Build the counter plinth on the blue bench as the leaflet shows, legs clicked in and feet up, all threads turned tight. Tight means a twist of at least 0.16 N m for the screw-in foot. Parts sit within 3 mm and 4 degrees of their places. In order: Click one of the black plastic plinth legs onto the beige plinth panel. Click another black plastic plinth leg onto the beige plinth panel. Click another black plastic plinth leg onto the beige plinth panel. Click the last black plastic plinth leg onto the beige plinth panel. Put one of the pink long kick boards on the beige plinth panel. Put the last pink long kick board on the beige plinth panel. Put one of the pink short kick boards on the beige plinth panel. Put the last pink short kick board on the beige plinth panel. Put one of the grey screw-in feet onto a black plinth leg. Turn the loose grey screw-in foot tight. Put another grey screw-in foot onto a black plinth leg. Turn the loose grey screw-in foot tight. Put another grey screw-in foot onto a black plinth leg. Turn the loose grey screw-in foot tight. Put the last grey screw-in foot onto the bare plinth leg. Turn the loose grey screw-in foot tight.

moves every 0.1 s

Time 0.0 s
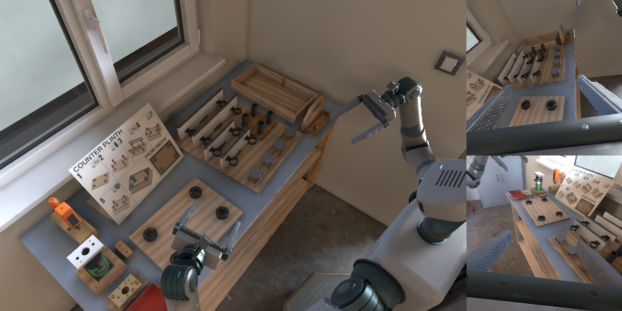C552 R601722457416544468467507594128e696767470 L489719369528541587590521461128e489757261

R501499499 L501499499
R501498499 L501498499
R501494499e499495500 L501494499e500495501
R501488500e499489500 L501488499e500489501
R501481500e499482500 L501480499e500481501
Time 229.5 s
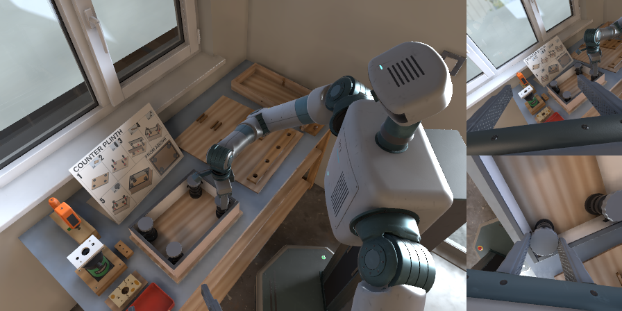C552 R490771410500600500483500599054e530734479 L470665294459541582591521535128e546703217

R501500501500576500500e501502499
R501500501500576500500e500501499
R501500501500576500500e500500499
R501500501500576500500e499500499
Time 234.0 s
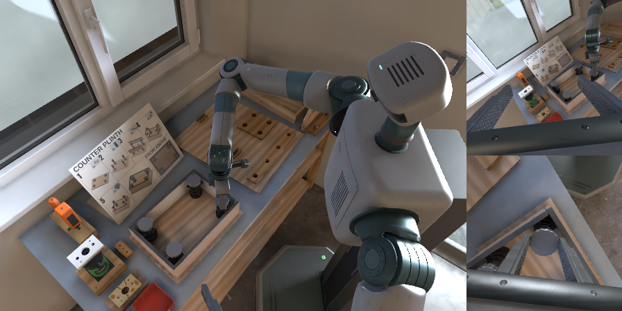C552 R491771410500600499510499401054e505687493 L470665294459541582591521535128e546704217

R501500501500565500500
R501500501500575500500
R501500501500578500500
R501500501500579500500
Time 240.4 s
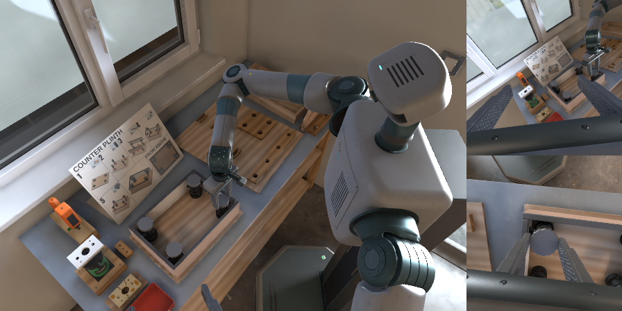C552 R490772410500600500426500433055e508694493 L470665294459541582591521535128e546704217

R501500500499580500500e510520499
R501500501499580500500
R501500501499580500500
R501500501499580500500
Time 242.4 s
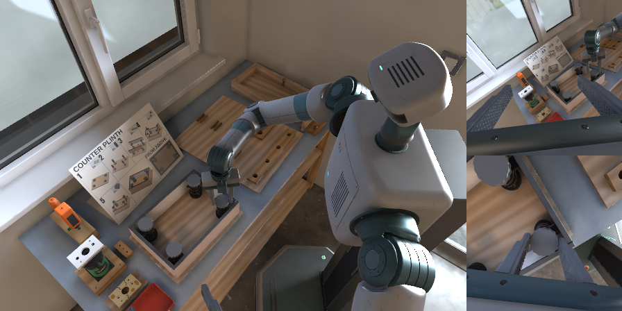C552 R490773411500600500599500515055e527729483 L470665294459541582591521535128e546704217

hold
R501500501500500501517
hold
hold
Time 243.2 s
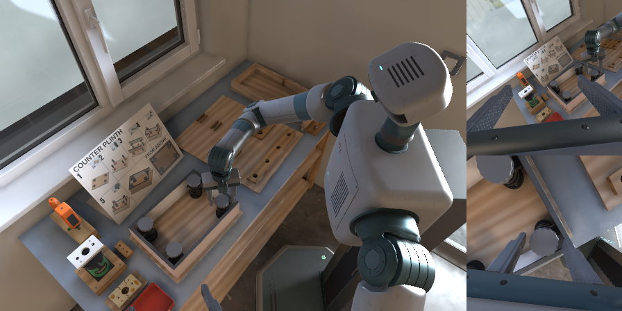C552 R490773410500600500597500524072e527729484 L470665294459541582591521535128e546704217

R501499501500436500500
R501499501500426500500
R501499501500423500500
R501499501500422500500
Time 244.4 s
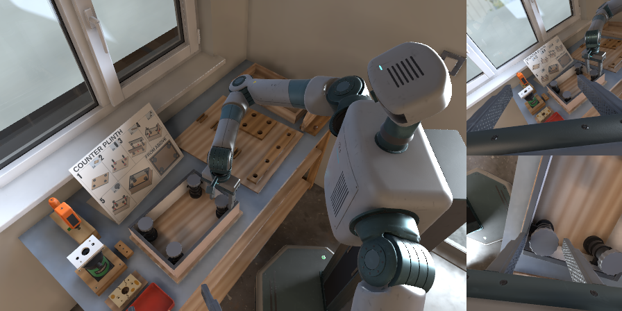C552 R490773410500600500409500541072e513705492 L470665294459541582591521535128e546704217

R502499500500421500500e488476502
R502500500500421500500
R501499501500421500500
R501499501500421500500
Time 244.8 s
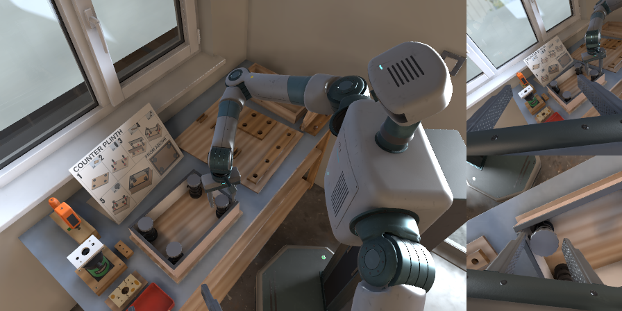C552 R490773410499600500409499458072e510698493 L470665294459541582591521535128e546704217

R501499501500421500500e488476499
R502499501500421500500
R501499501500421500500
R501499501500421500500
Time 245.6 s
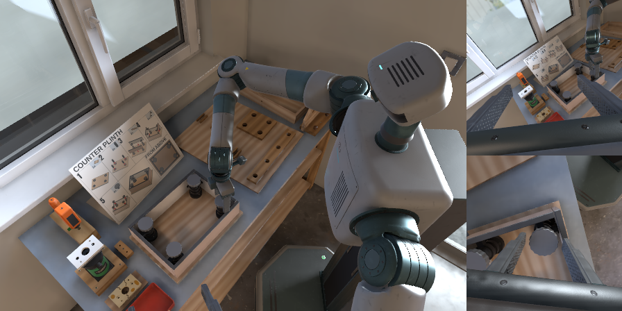C552 R491773410500600500545500411072e503684492 L470665294459541582591521535128e546704217

R501499502500485500500
hold
hold
R501500501
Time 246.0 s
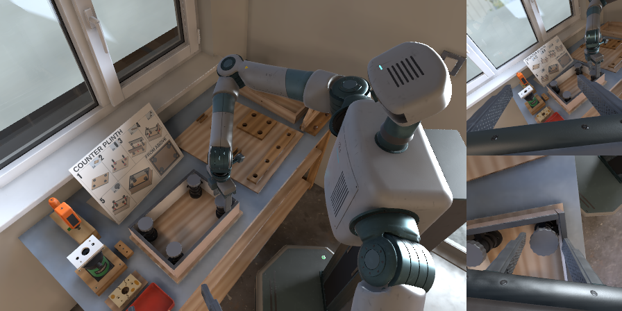C552 R491773411500600500552500414072e503683492 L470665294459541582591521535128e546704217

R501500501500500500479
hold
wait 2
R501499500500503500495
R501499500500522500500
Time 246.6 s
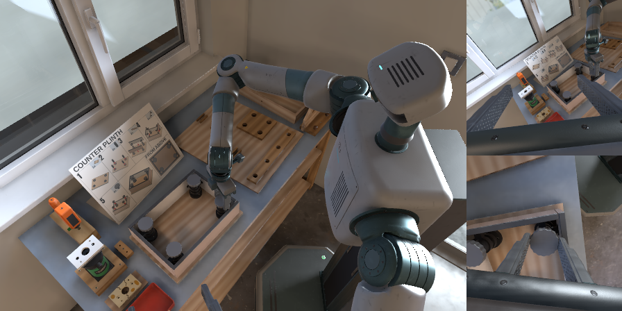C552 R491773411500600500551500414055e503683492 L470665294459541582591521535128e546704217

R501500500500546500500
R501500500499566500500
R501500500499576500500
R501500500499580500500
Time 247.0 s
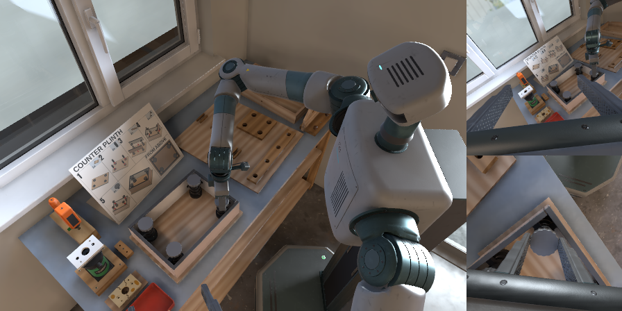C552 R491773410500600500497500400055e505688492 L470665294459541582591521535128e546704217

R501500500500581500500e509521500
R501500500499582500500
R501500500499581500500
R501500500499581500500
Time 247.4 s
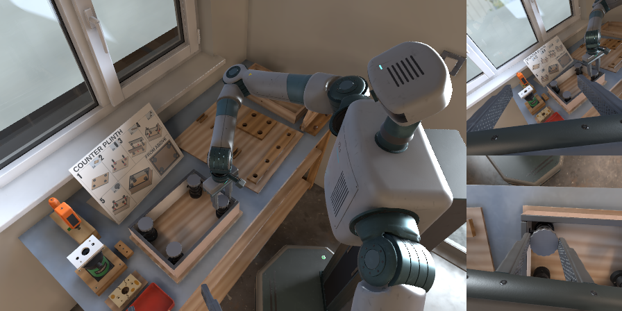C552 R491773410500600500421500438055e508695493 L470665294459541582591521535128e547703217

R501500500500581500500
R501500500500582500500
R501500501500582500500
R501500501499582501500e513523498
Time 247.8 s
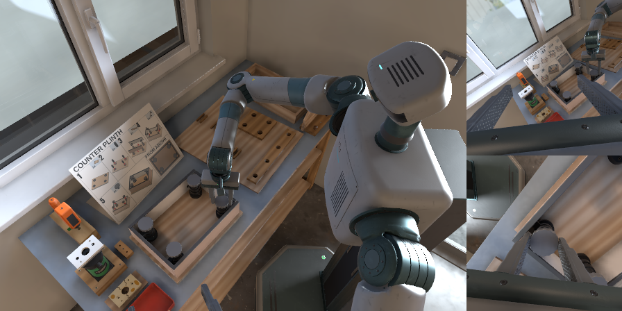C552 R490773410500600500402500521055e512702492 L470665294459541582591521535128e547704217

R501500501499581501500
R501500501500581500500
R501500501500581500500
R501500501500582500500
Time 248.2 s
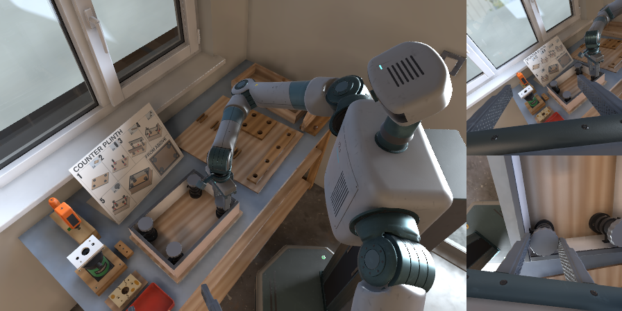C552 R490773410500600500443500583055e516710491 L470665294459541582591521535128e547704217

R501500501500582500500
R501500501500582500500e514526492
R501500501500580500500
R501500501500573500500e506511496
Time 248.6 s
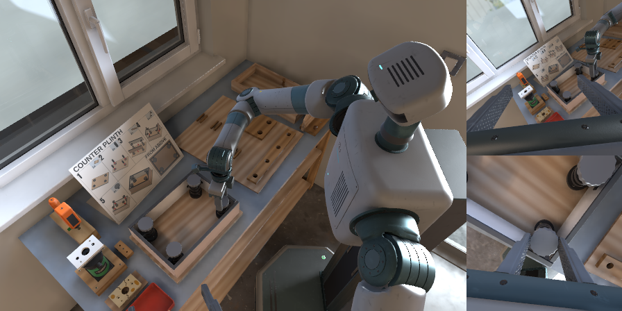C552 R490773410500600500538500593055e521718489 L470665294459541582591521535128e546704217

R501500501500564500500e498497501
R501500501500557500500e496494502
R501500500500552500500
R501499500500539500500
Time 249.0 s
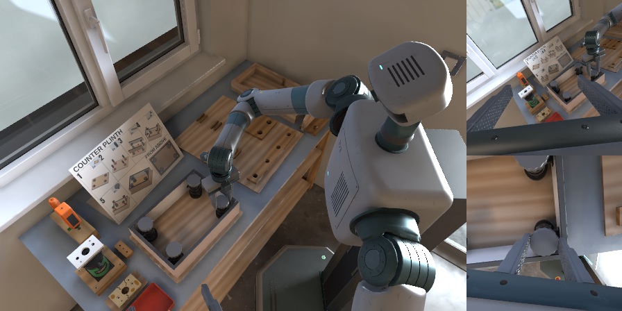C552 R490773411500600500586500550055e521718489 L470665294459541582591521535128e546704217

hold
hold
hold
R501499501
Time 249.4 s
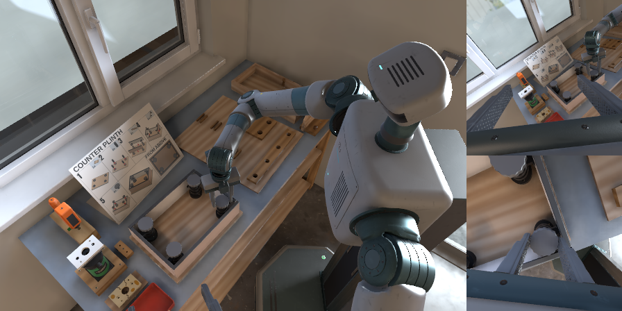C552 R490773410500600500594500534055e521720488 L470665294459541582591521535128e546704217

hold
R501499501499503500523
hold
hold
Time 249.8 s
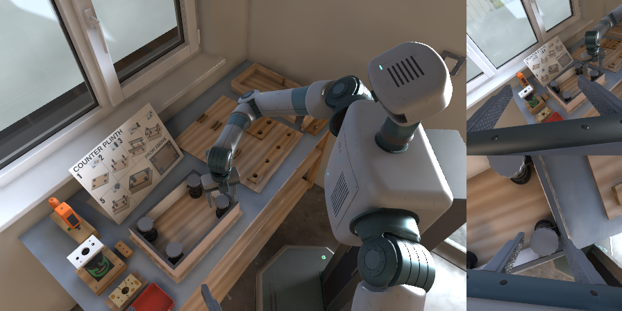C552 R490773410500600500595500532078e522720488 L470665294459541582591521535128e546704217

hold
R501499501
R501492501501499500500
R501482501501497500540
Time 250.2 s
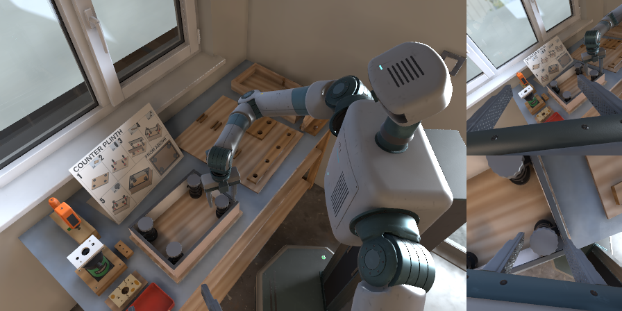C552 R490773411500600500595500532080e522720488 L470665294459541582591521535128e546704217

R500468503503491501540e479473503
R499457507504484502532e470454508
R495455517508474505500e465434515
R492459526510467506500e471430519
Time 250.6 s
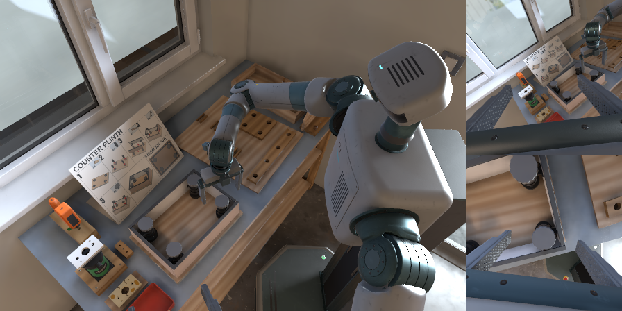C552 R490762412498600504589501545128e514709490 L470665294459541582591521535128e546704217

R488468535511462508500e485438524
R486475540511459509500
R485481543510458510500
R484485544509458511500
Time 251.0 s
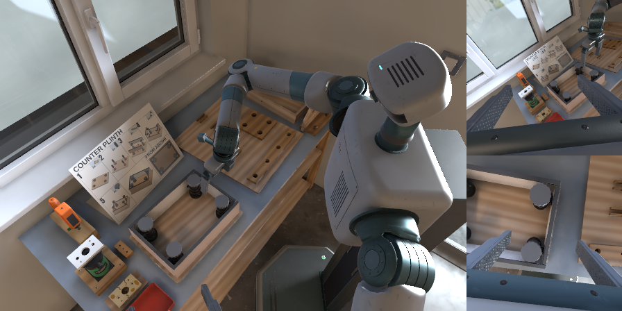C552 R485753425483598512558501581128e512692499 L470665294459541582591521535128e546704217

R483488545507458512500
R482490543506459513500
R485491539504467511500
R488493533502477509500
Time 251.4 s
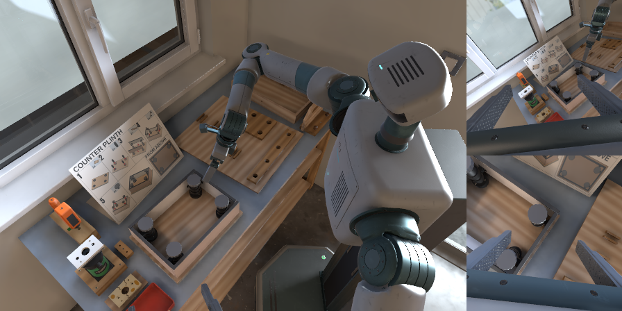C552 R479750438466594507521500598128e525684513 L470665294459541582591521535128e546704217

R493495523501487505500
R496497513
hold
hold
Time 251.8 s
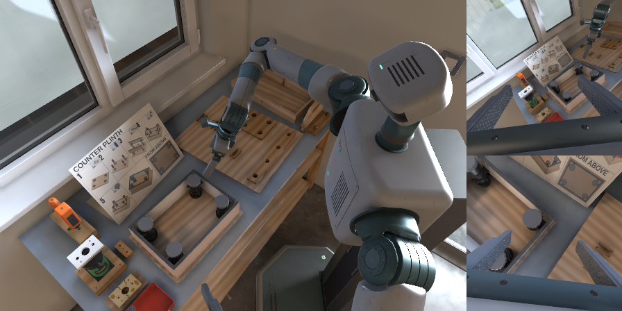C552 R478749442463593505513500599128e532681518 L470665294459541582591521535128e546704217

hold
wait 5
R502500501
hold
hold
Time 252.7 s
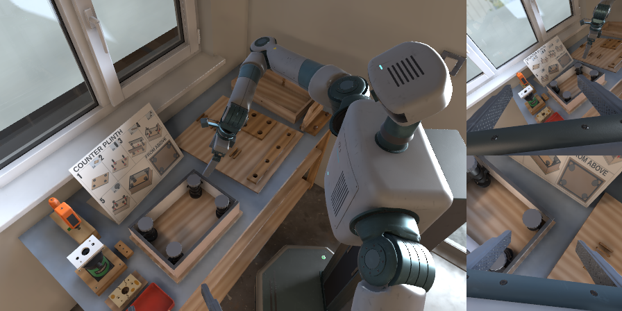C552 R478749442463593505513500599128e532681518 L470665294459541582591521535128e546704217

hold
R501499500
hold
hold
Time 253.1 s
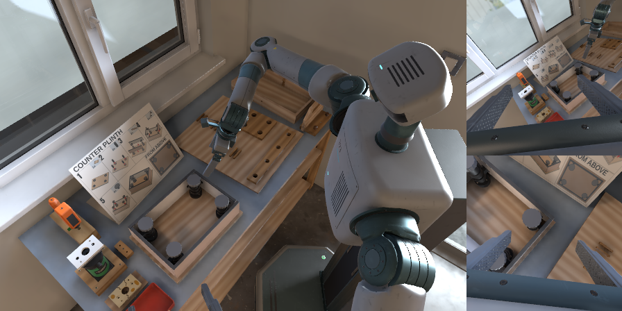C552 R478749442463593505513500599128e532681518 L470665294459541582591521535128e546704217

hold
hold
hold
hold
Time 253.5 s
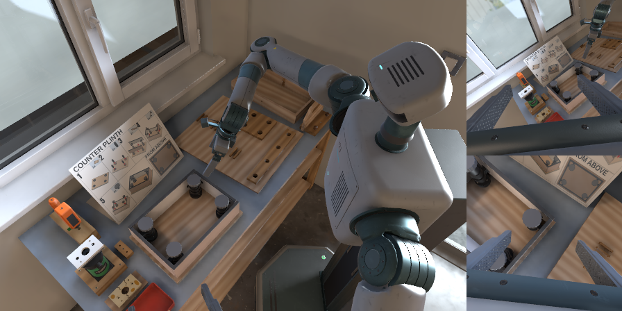C552 R478749442463593505513500599128e532681518 L470665294459541582591521535128e546704217

done
